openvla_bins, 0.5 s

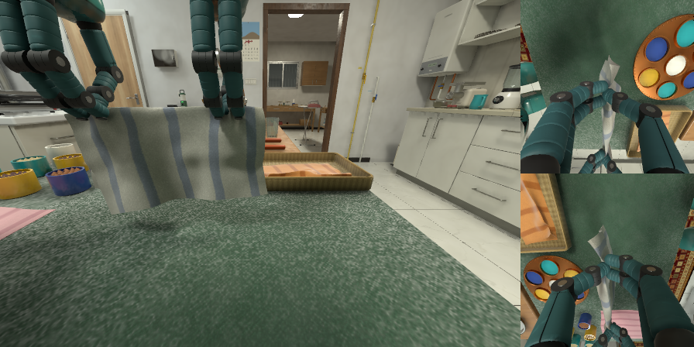R -37 -78 204, 0 92 39, 0 39 -92, 0, tips 0 -4 142, 12 5 144, -12 5 144. L -194 -78 205, 1 92 39, 0 -39 92, 0, tips 0 2 142, 12 -7 144, -12 -7 144. Base. Head 0 22. Camera 180, 0 -93 -38

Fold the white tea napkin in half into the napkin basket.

173 107 162 142 128 127 0 128 128 128 128 128 128 128 128 128 172 105 160 142 127 128 0 128 128 128 128 128 128 128 128 128 128 128 128 128 128
